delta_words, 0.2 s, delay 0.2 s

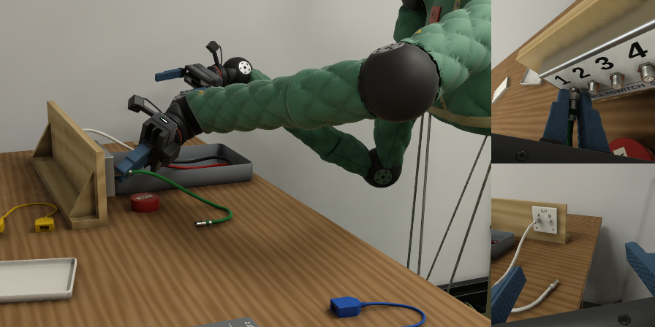R -188 317 1987, -80 7 -60, -59 -26 76, 110. L -219 371 1351, -55 37 -75, -24 79 56, 11. Camera 452, 0 25 97, 100 0 0

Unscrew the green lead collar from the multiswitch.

R right 1 up 1 near 1 tipaway 0 L right 1 down 1 near 2 tipaway 38 tipleft 16 close 10
